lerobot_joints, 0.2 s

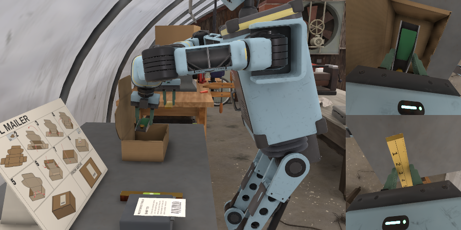R joints 124 59 -122 123 89 -71 -29, 388 -284 152, -1 0 -100, 100 1 -1, 33. L joints 102 19 -99 97 80 -68 -10, 468 0 130, 11 -20 -97, -99 -1 -11, 46. Torso joints 478. Base. Camera 255 1182 446, 8 -97 -24, -100 -8 0
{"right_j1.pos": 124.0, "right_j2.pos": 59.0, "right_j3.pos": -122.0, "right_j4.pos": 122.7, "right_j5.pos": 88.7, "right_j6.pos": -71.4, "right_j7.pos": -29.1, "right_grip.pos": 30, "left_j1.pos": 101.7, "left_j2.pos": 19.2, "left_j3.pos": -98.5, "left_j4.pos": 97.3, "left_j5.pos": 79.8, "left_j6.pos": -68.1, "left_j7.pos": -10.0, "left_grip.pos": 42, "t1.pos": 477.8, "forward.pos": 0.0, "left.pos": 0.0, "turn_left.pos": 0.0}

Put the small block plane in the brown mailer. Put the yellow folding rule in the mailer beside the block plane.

{"right_j1.pos": 124.0, "right_j2.pos": 58.9, "right_j3.pos": -122.0, "right_j4.pos": 122.7, "right_j5.pos": 88.7, "right_j6.pos": -71.3, "right_j7.pos": -29.1, "right_grip.pos": 0, "left_j1.pos": 99.4, "left_j2.pos": 19.0, "left_j3.pos": -99.4, "left_j4.pos": 96.1, "left_j5.pos": 77.7, "left_j6.pos": -66.5, "left_j7.pos": -10.5, "left_grip.pos": 32, "t1.pos": 478.0, "forward.pos": 0.2, "left.pos": -0.1, "turn_left.pos": 0.0}
